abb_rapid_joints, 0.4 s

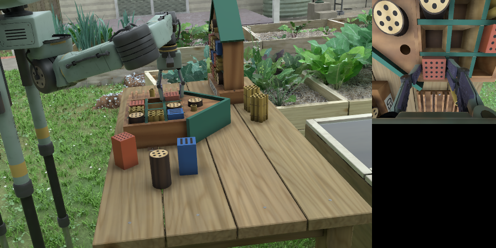R joints 46 105 -79 126 108 -90 -9, 580 126 98, 0 0 -100, -100 -1 0, 59. Torso joints 618. Base. Camera 539 -1194 505, 6 93 -37, 99 -9 -7
MoveAbsJ [45.9,104.5,-79.3,125.7,108.1,-90.0,-9.1], vmax, fine, tool0;
g_MoveTo 59.2;
Set_torso [618.4];
Set_base [0.0,0.0,0.0];

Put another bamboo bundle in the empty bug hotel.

MoveAbsJ [45.9,104.9,-78.4,125.5,108.8,-90.5,-9.2], vmax, fine, tool0;
g_MoveTo 60.2;
Set_base [-0.3,0.0,0.0];
